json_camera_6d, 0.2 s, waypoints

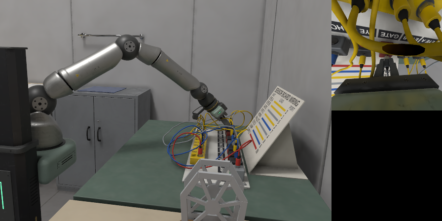R 290 74 1319, 65 72 25, -15 -21 97, 14. Base. Camera 413, 3 -98 -21
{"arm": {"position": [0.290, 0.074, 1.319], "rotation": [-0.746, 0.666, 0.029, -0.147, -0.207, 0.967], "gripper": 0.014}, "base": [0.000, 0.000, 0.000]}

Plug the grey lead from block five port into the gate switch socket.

{"arm": {"position": [0.287, 0.091, 1.322], "rotation": [-0.762, 0.647, 0.020, -0.147, -0.203, 0.968], "gripper": 0.000}, "base": [0.000, 0.000, 0.000]}
